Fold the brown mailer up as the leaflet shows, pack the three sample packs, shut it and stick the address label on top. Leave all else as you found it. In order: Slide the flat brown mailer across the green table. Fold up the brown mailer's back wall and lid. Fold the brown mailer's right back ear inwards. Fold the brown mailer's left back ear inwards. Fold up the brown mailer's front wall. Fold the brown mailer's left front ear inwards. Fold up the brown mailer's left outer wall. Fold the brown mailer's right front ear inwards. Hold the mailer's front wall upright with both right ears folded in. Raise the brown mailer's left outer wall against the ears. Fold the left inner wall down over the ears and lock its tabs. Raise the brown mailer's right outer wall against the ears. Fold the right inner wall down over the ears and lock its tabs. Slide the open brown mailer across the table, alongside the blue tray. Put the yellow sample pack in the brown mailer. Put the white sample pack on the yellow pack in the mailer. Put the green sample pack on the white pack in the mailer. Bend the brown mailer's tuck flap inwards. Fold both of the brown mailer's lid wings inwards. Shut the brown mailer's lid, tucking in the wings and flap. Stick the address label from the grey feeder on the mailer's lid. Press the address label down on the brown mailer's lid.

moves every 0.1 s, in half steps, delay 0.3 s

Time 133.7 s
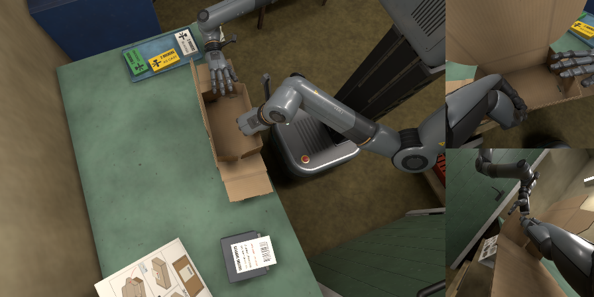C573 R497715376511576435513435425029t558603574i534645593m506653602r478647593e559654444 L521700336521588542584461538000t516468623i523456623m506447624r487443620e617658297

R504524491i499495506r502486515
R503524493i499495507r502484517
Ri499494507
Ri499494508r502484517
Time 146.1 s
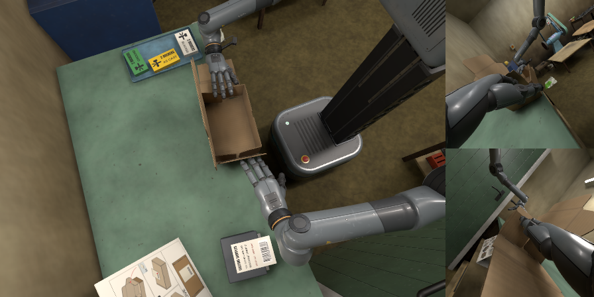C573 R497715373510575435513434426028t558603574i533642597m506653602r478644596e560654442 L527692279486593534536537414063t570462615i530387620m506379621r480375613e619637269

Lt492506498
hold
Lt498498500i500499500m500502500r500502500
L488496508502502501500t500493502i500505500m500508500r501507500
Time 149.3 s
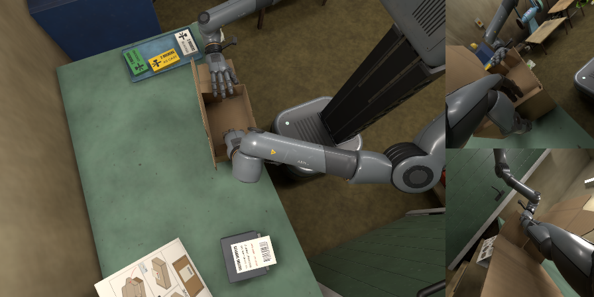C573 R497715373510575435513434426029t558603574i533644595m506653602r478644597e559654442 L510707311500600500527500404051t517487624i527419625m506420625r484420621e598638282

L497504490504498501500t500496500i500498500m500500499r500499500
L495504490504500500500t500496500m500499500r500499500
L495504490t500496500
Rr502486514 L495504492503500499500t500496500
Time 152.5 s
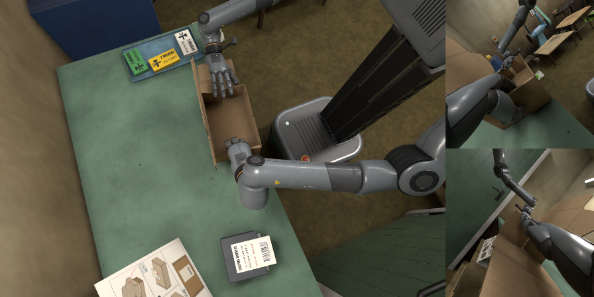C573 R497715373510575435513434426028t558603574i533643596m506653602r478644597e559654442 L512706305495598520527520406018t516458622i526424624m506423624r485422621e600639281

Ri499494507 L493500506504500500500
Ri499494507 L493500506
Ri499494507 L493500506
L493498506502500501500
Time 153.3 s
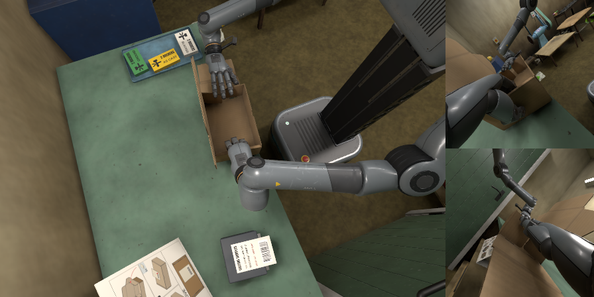C573 R497715373510575435513434426028t558603574i533643596m506653602r478644597e559654442 L512705305494597521526522406017t516458622i526425624m506424624r485423621e600639281

L493502506512500502500
L494502504514500503500
Ri498493508 L494502504514500503500t505477489m500505498r500504499
Ri498493508r502485514 L494502504512502502500
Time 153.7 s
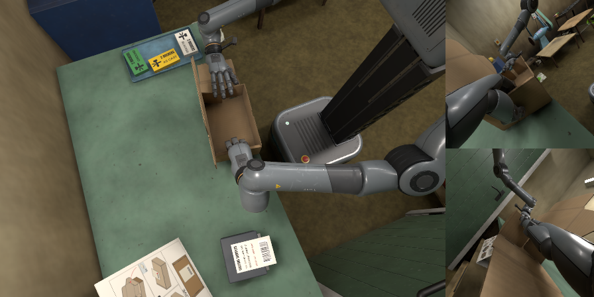C573 R497715373510575435513434426028t558603574i533643596m506653602r478644597e559654442 L512705305493597524526525407017t516458622i526425624m506423624r485423621e600639281

Ri498493508r502485514 L494502504512502502500
Ri498493508 L494502504514500503500
Ri498493508 L493502506514500503500t505480490r500505499
Ri498493507 L493502506
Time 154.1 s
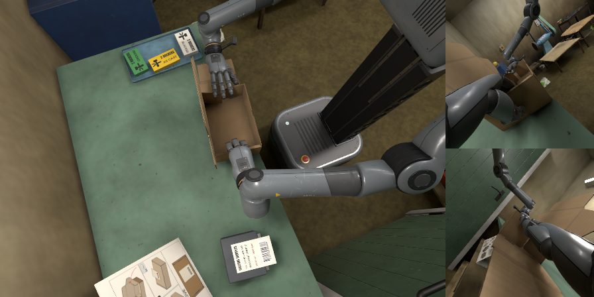C573 R497715373510575435513434426028t558603574i533643596m506653602r478644597e559654442 L512705305491594532525533409016t516456621i526425625m506424624r485423621e599640282

Ri498493507 Lt504481491m500505499
Ri498493508
Ri498493507
Ri498493508
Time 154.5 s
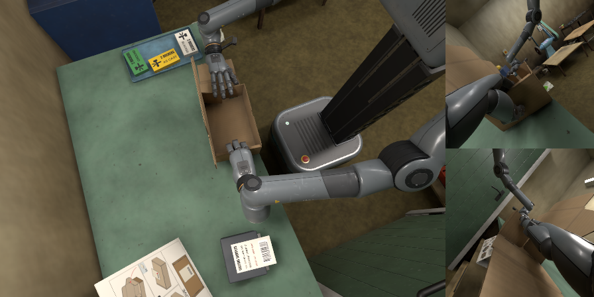C573 R497715373510575435513434426028t558603574i533643596m506653602r478644597e559654442 L512706305490592538525539411014t517455621i526426624m506424624r485423621e598640283

Ri498492508 L493500508504500500500t504482492
L493500506508500501500
Ri498493507 L494502504510500502500r500505499
Ri499493507 L495502502512500503500r500505499
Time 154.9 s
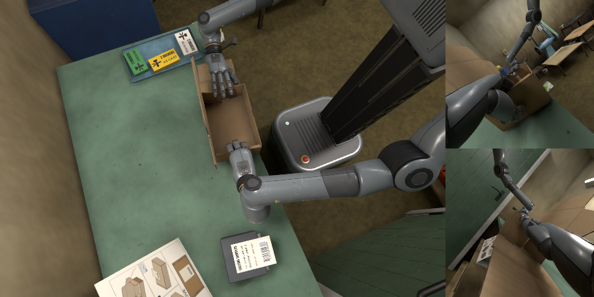C573 R497715373510575435513434426028t558603574i533642597m506653602r478644597e559654442 L512705305490592538525539411014t517455621i526426624m506424624r485423621e598640283

Ri499494506 L496500500514500503500r500505499
Ri499495506 L494500498513500505500r500505499
Ri499495506 L494500498513500505500i500510498r500505499
Ri499495506 L495500496514500503500
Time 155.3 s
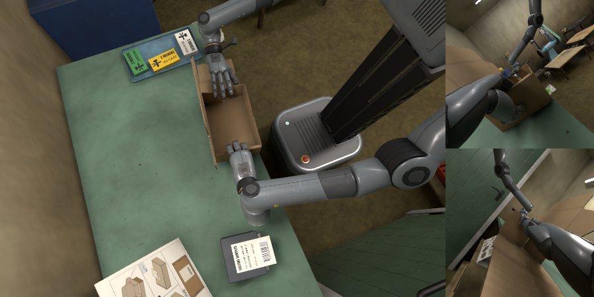C573 R497715373510575435513434426027t558603574i533641597m506653602r478644597e559654442 L512706305489590543524545414013t517456621i526427624m506425624r485424621e596639285

Ri498493507 L498500495512500502500
Ri498493508 L497500497510500502500
Ri498494507 L498498495
R502530501i499494507
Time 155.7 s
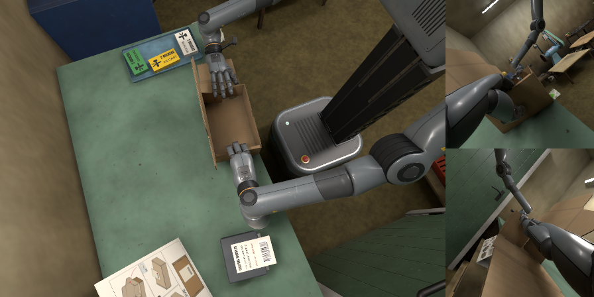C573 R497715373510575435513434426028t558603574i533643596m506653602r478644597e560654442 L512706305487586549523551417014t517457622i526427624m506425624r485424621e593638286

Ri498493508
Ri498493508 Lt503485494i500508499m500502500r500504499
Ri498493508r502486514 L499498497t501495498i500503500m500501500r500501500
Ri498493508 Lt500501500i500499500m500499500r500499500
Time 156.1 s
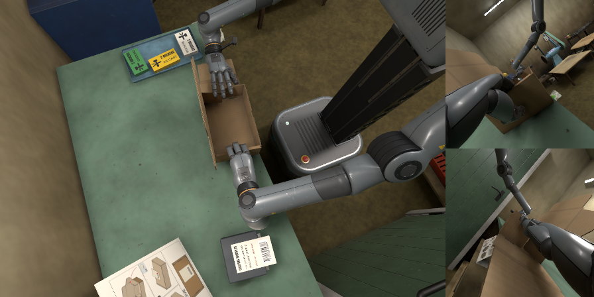C573 R497715373510575435513434426029t558603574i533643596m506653602r478644597e560654442 L512706305487585551523552418014t517457622i526427624m506425624r485424621e591637287

Ri498493508 L498500499t500501500i500499500r500499500
R502530505i498493508 L497502501500500500500t500501500i500498500m500498500r500498500
Ri498493508 L496500505484500496500t500501500i500498500m500498500r500498500
Ri498493508r502485514 L494500509471500491500t500506500i500495500m500495500r500495500e542510469
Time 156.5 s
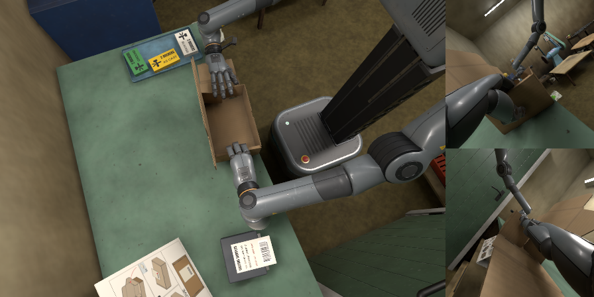C573 R497715373510575435513434426029t558603574i533644595m506653602r478645596e559654442 L512705305486585551523553418018t516459622i526425624m506424624r485423621e592637287

Ri498492508 L495500513465498491500t501516500i500495500m500495500
Ri498492508 L494504515463498490500t501520500i500496500m500495500
Ri498492508 L493508512465500491500t501514500i500497500r500501500
Ri498493508 L493514508467500491500t500506500m500499500r500503500
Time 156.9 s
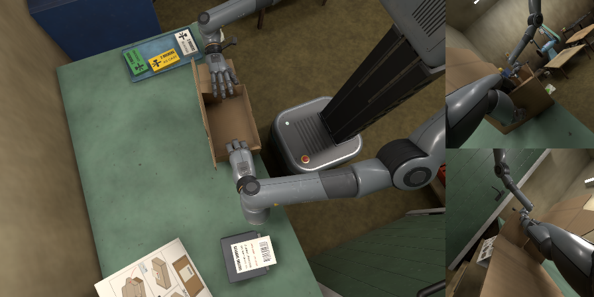C573 R497715373510575435513434426029t558603574i533644595m506653602r478644597e559654442 L512705305490592538525540412028t516464623i527420624m506420624r484419621e597639284

Ri498492508 L493518508467500491500t500500501m500501500
Ri498493508 L493520506469500492500i500502500m500502500r500503500
Ri498493508 L494514504481500495500i500503500m500503500
Ri498493507 Li500505500m500504500r500502500
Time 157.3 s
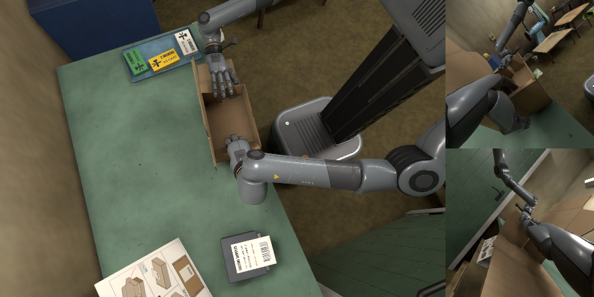C573 R497715373510575435513434426028t558603574i533643596m506653602r478644597e560654442 L511707307496599513527514405047t517480623i527417624m506416624r484418621e600639280

Ri498493508 Li500505500m500504500
Ri498493508r502486513 Li500504500
Ri498493507r502486513 Li500504500
Ri498493508r502486513 Lm500502500
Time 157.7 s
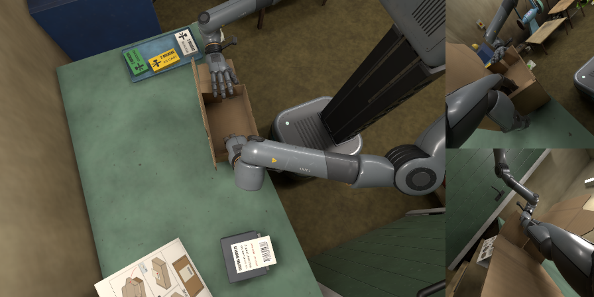C573 R497714373510575435513434426028t558603574i533642597m506653602r478644597e560654442 L511708307499600501527502404043t517479624i527420624m506419624r484420621e598638280

Ri498493508r502486513 L496504499r500502500
Ri498493507r502486513 L497504497499500497500i500503500m500501500r500503500
Ri498493508r502486513 Lr500504500
Ri498493508 Lr500504500
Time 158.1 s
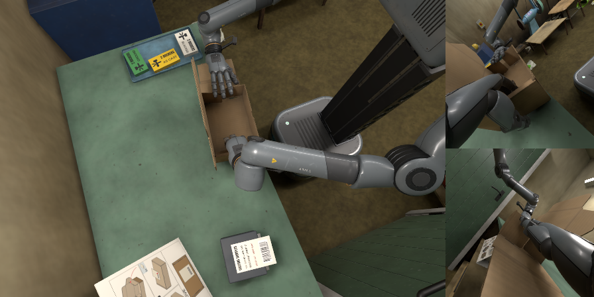C573 R497714373510575435513434426028t558603574i533643596m506653602r478644597e560654443 L511709307499600501527502404041t517479624i526423624m506422625r485421621e598638280

Ri498493507
Ri498492508 Lm500502500r500503500
Ri498492508 Lm500503500
Ri498493507 Lm500504500r500503499
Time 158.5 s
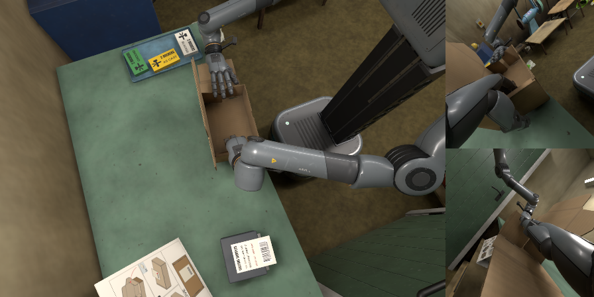C573 R497715373510575435513434426029t558603574i533644595m506653602r478644597e560654443 L511709307500600501527501404039t517479624i526425625m506422625r485424621e598638280

R501530503i498493508 Lt500495500i500505500m500504500r500501499
Ri498493508r502487513 Lm500505500
Ri498493507 Lt500495500i500505500m500499500
Ri498493507 L496504500t500495500i500499500m500499500
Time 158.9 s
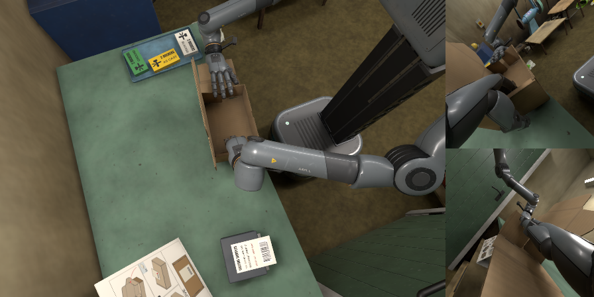C573 R497715373510575435513434426028t558603574i533642597m506653602r478644597e560654442 L511709307500600501527501404037t517479624i526426625m506425625r485426621e598638280

Ri498493507 L496504500498500499500
Ri498493508 Lt500496500
Ri498493508r502485514 Lt500496500
Ri498493508r502485514 L496504499t500496500
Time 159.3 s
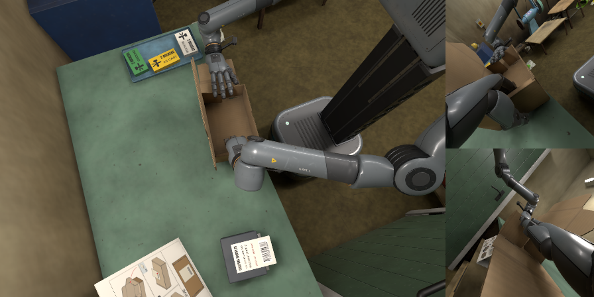C573 R497715373510575435513434426028t558603574i533642597m506653602r478645596e560654442 L511709307500600501527501404029t517473624i526428625m506426625r485426620e598638280

Ri498493507r502485514 Lt500496500r500499500
Ri498493507 Lt500495500
Ri498494507r502486513 L496504499504500500500t500495498i500504499m500502499
Ri498494507r502486513 L497502497510500502500t501484494i499511498m500506498r500502500
Ri498494507r502486513 L495502496514500503500t503474488i499517496m500509497r500503500
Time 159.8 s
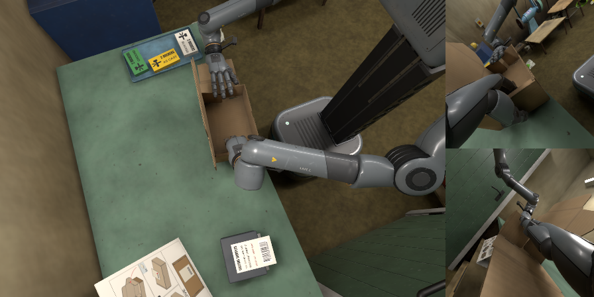C573 R497714373510575435513434426028t558603574i533642597m506653602r478644597e560654442 L511709307500600500527500404026t517468624i526427625m506425625r485426620e598638280

Ri498493508r502486513 L495500496516500504500t504473488i499516496m500508498r500504500
Ri498493508r502486513 L496500499516500504500i499516496m500508498r500503500
Ri498493508r502486513 L496500500516500504500r500503500
Ri498493507 L495500502516500504500t504478490i499514496m500506498r500503500
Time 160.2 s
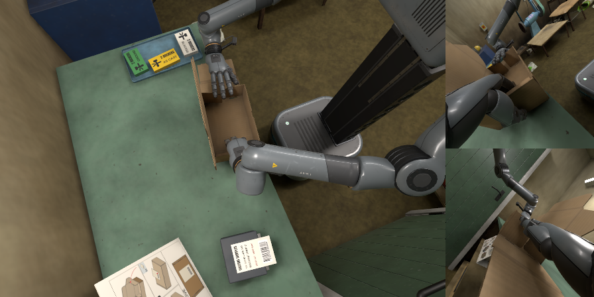C573 R497715373510575435513434426028t558603574i533643596m506653602r478644597e560654442 L512709306498600506527506404018t517463622i526430624m506428624r485427620e599638280

Ri498493507 L495500502516500504500m500506499r500503500
Ri498493507 L494500504514500503500m500505499r500503500
Ri498494507 Lt504480491i499511496r500503499
Ri498493507r502486514 Lr500503499
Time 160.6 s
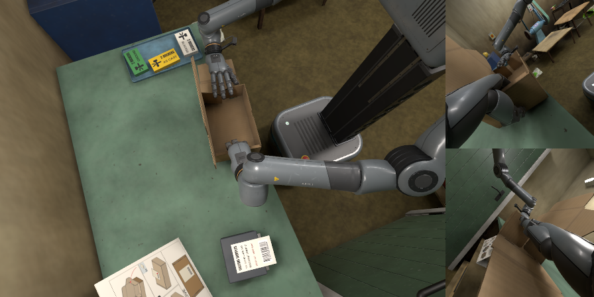C573 R497714373510575435513434426028t558603574i533643596m506653602r478644597e560654442 L512708305495598517527518405007t517458621i525436623m506433623r485431620e600639281

Ri498493507r502486514 Lt504479490m500503499r500503500
Ri498493507r502486514 Lr500502500
Ri498494507
Ri498495507 L493500506498502499500r500503499
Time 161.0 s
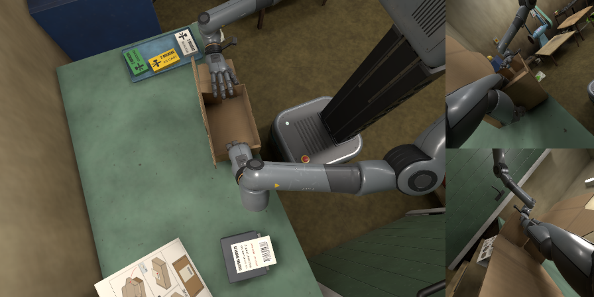C573 R497715373510576435513435426028t558603574i533642597m506653602r478645596e560654442 L512709305493597522527523406005t517458621i525438623m506436623r486433620e600640281

Ri498494507 L493502508489502496500
Ri498493508 L494504510481500493500
Ri498494507 L494506510479500494500t504479491m500504499
Ri498493507r502485514 L494506510479500494500i499510497
Ri498494507r502485514 L495506509479500494500m500504498e491488495
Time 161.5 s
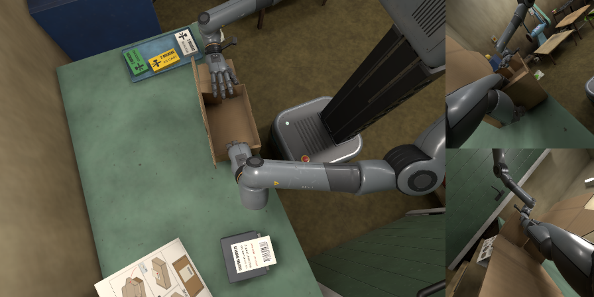C573 R497714373510576435513434426029t558603574i533644595m506653602r478645597e560654442 L512709305495598518527518405004t517457621i525438623m506436623r486434620e600639281

Ri498493508r502485514 L493504508483500495500t504478490i499511497m500505498
Ri498493507
Ri498493508
Ri498493508r502486513 Lt505477489
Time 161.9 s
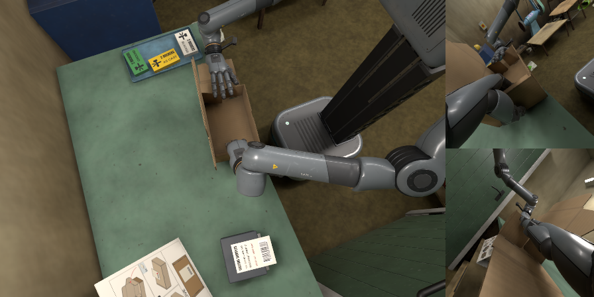C573 R497714373510576435513435426028t558603574i533643596m506653602r478644597e560654442 L512709305499600502527502404004t517458622i525438623m506436623r486435620e599638280

Ri498493507r502486513
Ri498493508r502486513
Ri498493507r502486513 L494506504497500497500
Ri498493507r502486513 L494508504495500496500
Ri498493508r502486513 L494510504493502497500
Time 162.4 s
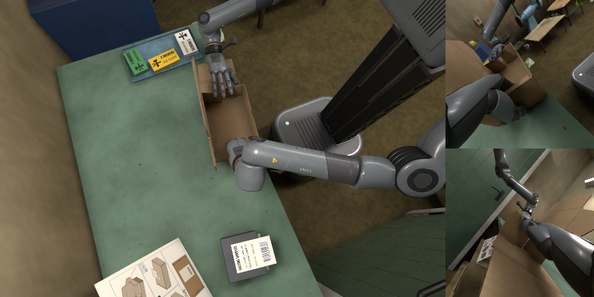C573 R497714373510576435513434426028t558603574i533643596m506653602r478644597e559654442 L512709305500600498527498404004t517458622i525438623m506436622r486435620e598637280

Ri498494507r502486513 L494510504491502496500
Ri498494507 L494512504491500495500
Ri498493508r502487513 L494512504493500495500
Ri498493508 L497514503493500495500
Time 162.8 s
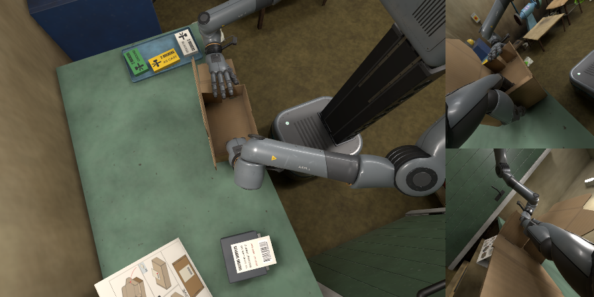C573 R497714373510576435513435426028t558603574i533642597m506653602r478644597e559654442 L512709305501600495527495404004t517458622i525438623m506437622r486435620e598636280

Ri498493508r502487513
Ri498492508
Ri498492508r502487513
Ri498493507
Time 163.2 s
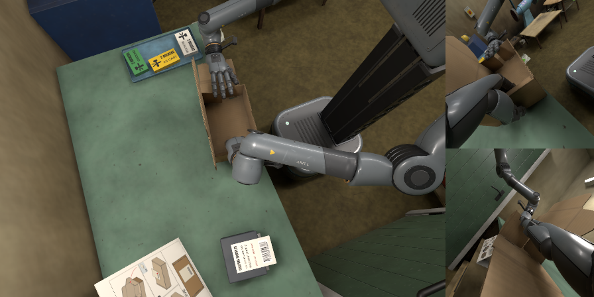C573 R497714373510576435513434426029t558603574i533644596m506653602r478645597e559654442 L512709305504599490526489404004t517458622i525438623m506437622r486435620e596636280

Ri498493507r502487512 L495512502t502488495i500505498m500502499r500501500
Ri498493507 Lt499500500i500501500m500501500r500501500
Ri498494507r502486513 Lt500501500i500499500m500499500r500499500
Ri498494506r502486513 L496510500t500501500i500498501m500498501r500498500
Ri498494507r502486513 L496504500t501501499i500497500m500497500r500496500
Ri498493508r502486513 Lt501501499i500497500m500497500r500496500
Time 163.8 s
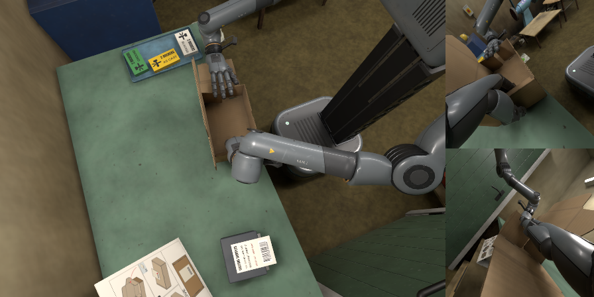C573 R497715373510576435513435425028t558603574i533641597m506653602r478644597e559654442 L512709305504599489526489404006t517459622i525438623m506437622r486436620e596636281

Ri498493508r502486513 L496496500t500515501i501490501m500490501r499491501
Ri498493508 L496488500t500525501i501484501m500484502r499487501
Ri498493508r502486513 L496468500t500523501i501485501m500485502r499487501
Ri498493508r502486514 L496442499t500513500i501492500m500492501r499493500
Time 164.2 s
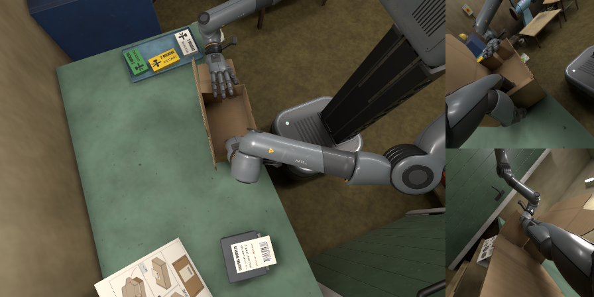C573 R497715373510576435513435426028t558603574i533643596m506653602r478644597e560654442 L512710306504599489526488404011t517462622i525435623m506434622r486432620e596636281

Ri498492508r502486514 L494424498t500504500i500498500m500498500r500498500
Ri498493508 L494418500i500501500m500502500r500501500
Ri498493508r502486514 L484438526504494500500
Ri498493507 L463474572512484502500r500501500
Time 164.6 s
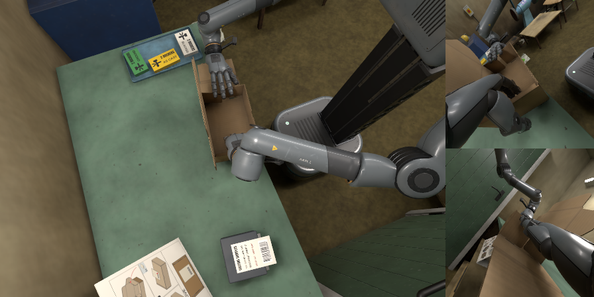C573 R497715373510576435513434426029t558603574i533643596m506653602r478644597e559654442 L512702306504599489526488404051t517486623i527419625m506418625r484418621e597634278

Ri498493508r502486513 L454510591514478503500
Ri498493508 L458534580512482503500
Ri498493507 L471560551509488504500
Ri498493508r502486513 L485586522
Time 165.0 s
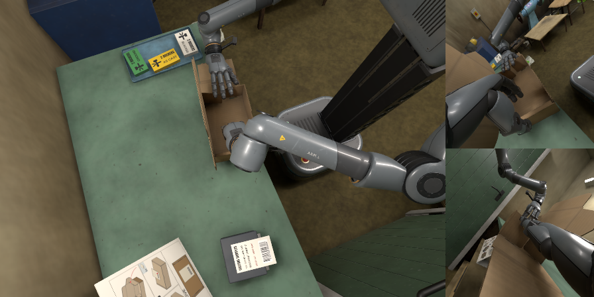C573 R497714373510576435513434426028t558603574i533643596m506653602r478645597e559654442 L508689313503600493532492405050t517487623i527420625m506420624r484419621e597632277

R501528503i498493508r502486513 L494592504
R501520503i498493507r502486513 L496578499
R502510505i498493507r502487513 L498556499
R500500504i498493506r502487512 L498536499
